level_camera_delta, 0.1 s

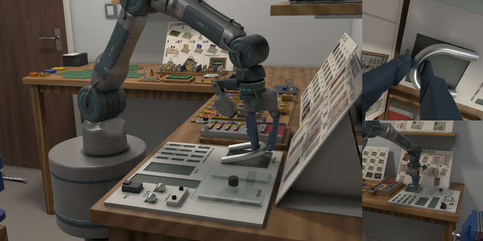R 188 383 1017, 11 99 -4, -94 12 32, 22. Base. Camera 423, -1 29 96, 100 3 0

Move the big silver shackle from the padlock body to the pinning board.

R504511500506500516479 B500500500
